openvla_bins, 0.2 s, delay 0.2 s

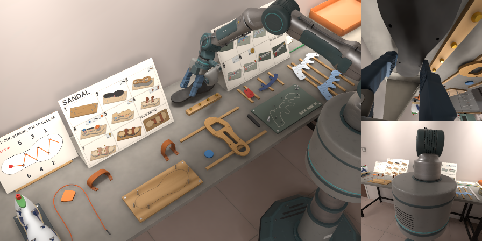R 51 -123 1851, -32 85 43, 59 53 -60, 55. Base. Camera 1354, 0 -66 -75

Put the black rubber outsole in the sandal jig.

146 133 98 128 128 128 128 128 128 128
